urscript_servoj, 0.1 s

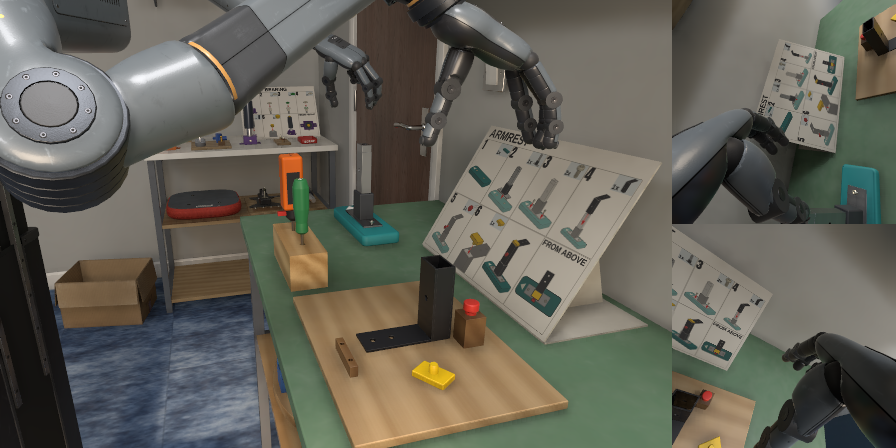R joints 24 25 -26 113 13 -91 39, 589 -147 323, 0 0 -100, 100 0 0, 96, tips 17 -13 122, 29 106 124, 6 107 125, -18 107 121. L joints -46 101 18 130 45 -27 26, 484 378 320, 19 25 -95, -86 52 -4, 71, tips 17 -3 124, 28 -90 125, 6 -90 124, -13 -40 67. Torso joints 859. Camera 405 -678 400, 4 95 -32, 100 -4 -1
servoj([0.4249, 0.4392, -0.4531, 1.9712, 0.2279, -1.5824, 0.6730]) # right
rq_move(0) # right
set_thumb([0.017, -0.013, 0.122]) # right
set_index([0.029, 0.106, 0.124]) # right
set_middle([0.006, 0.107, 0.125]) # right
set_ring([-0.018, 0.107, 0.121]) # right
servoj([-0.7975, 1.7560, 0.3151, 2.2617, 0.7876, -0.4681, 0.4456]) # left
rq_move(67) # left
set_thumb([0.017, -0.003, 0.124]) # left
set_index([0.028, -0.090, 0.125]) # left
set_middle([0.006, -0.090, 0.124]) # left
set_ring([-0.013, -0.040, 0.067]) # left
set_torso([0.859])

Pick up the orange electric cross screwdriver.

servoj([0.4230, 0.4397, -0.4532, 1.9714, 0.2273, -1.5806, 0.6728]) # right
servoj([-0.8401, 1.6371, 0.5225, 2.3348, 1.2044, -0.5990, -0.0136]) # left
rq_move(68) # left
set_index([0.028, -0.090, 0.124]) # left
